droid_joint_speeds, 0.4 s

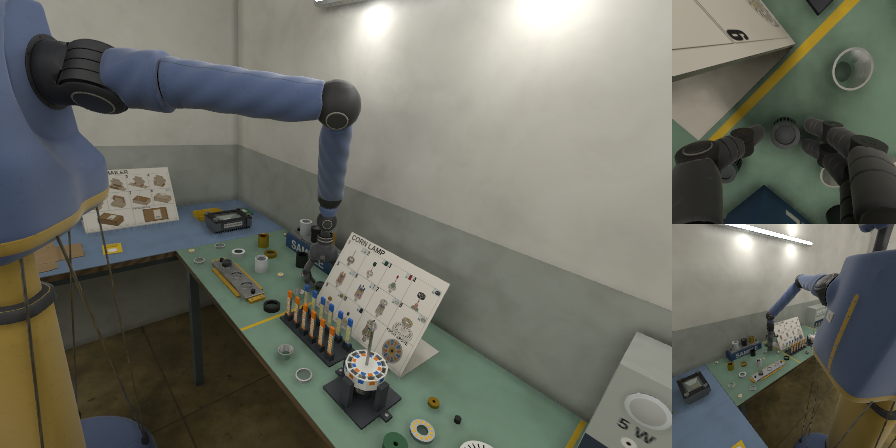R joints 56 95 -105 96 -41 -2 11, 332 -835 29, 0 0 -100, 21 98 0, 50, tips 0 -37 176, 15 35 178, -15 35 178. Torso joints 888. Base. Camera -833 -720 730, 93 -12 -36, -9 -99 10

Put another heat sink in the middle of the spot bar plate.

[0.00, 0.00, 0.00, 0.00, 0.00, 0.00, 0.00, 0.77, 0.000, 0.013, 0.000, 0.000, -0.016, 0.000, 0.000, -0.016, 0.000, 0.000, 0.000, 0.000, 0.000]
